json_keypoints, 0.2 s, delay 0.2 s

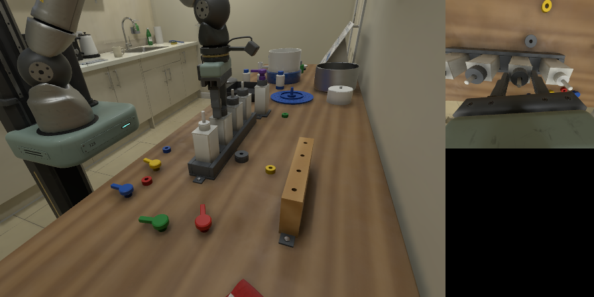R 498 103 126, 0 1 -100, 13 -99 0, 48. Base. Camera 730 -422 330, -35 80 -49, 93 37 -7
{"arm": {"points": [497.1, 102.7, 245.6, 493.4, 137.3, 125.7, 502.0, 69.4, 125.4]}, "base": [0.0, 0.0, 0.000]}

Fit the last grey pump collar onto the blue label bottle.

{"arm": {"points": [497.1, 102.6, 252.5, 493.7, 137.2, 132.7, 501.7, 69.3, 132.3]}, "base": [0.0, 0.1, 0.000]}
